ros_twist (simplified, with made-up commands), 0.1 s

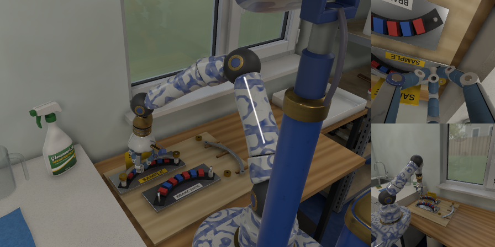R 530 120 145, 7 6 -100, 20 98 7, 12, tips 0 -14 146, 13 7 146, -11 7 146. Base. Camera -281 491 905, 69 -47 -55, -56 -83 1

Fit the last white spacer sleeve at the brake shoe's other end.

twist: {linear: {x: -0.212, y: -0.047, z: -0.042}, angular: {x: 0.01, y: -0.03, z: -0.04}}
gripper: {position: 0.000}
thumb: {thumb_x: 0.000, thumb_y: 0.000, thumb_z: 0.000}
index: {index_x: 0.000, index_y: 0.000, index_z: 0.000}
middle: {middle_x: 0.000, middle_y: 0.000, middle_z: 0.000}
cmd_vel: {linear: {x: 0.000, y: 0.000}, angular: {z: 0.00}}
